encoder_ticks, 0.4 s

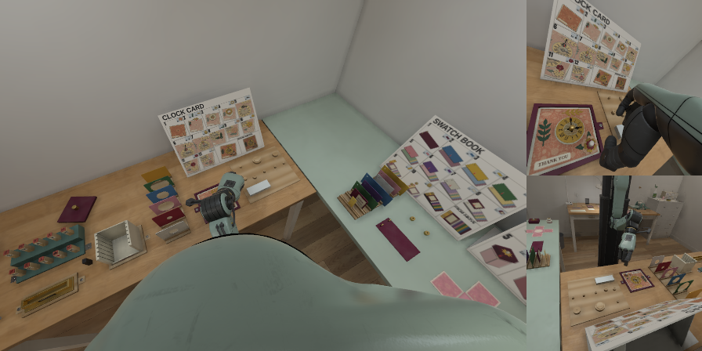R joints -6 -8 129 -22 -80 32, 524 -15 102, 16 -1 -99, 86 -48 15, 30, tips 22 23 129, 22 90 131, 8 53 90, -13 48 80. Torso joints 664. Base. Camera 98 -21 832, 53 -17 -83, -30 -96 0
1981,1953,3511,1801,1141,2415,30,22,23,129,22,90,131,8,53,90,-13,48,80,664,0,0,2048

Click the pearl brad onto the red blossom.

1985,1923,3522,1795,1219,2441,30,21,22,129,22,90,130,8,52,89,-13,48,80,664,0,0,2048
